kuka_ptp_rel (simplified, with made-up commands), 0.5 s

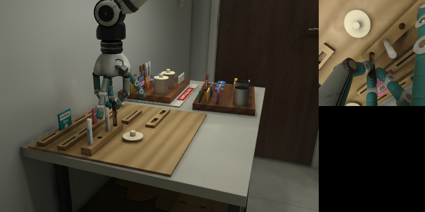R joints -14 56 71 0 53 23, 702 159 895, 0 0 -100, 99 -15 0, 8, tips 0 -10 146, 101 -33 139, 7 10 146, -8 10 146, -100 -33 139. Torso joints 731. Base. Camera 292 881 1174, 33 -88 -33, -93 -36 1

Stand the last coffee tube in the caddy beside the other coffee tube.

PTP_REL {A1 2.16, A2 -10.49, A3 4.38, A4 -0.03, A5 6.04, A6 -2.64}
GRIP(0.0)
SET_index({index_x -5.7, index_y 1.2, index_z 3.6})
SET_little({little_x 4.8, little_y 1.6, little_z 3.3})
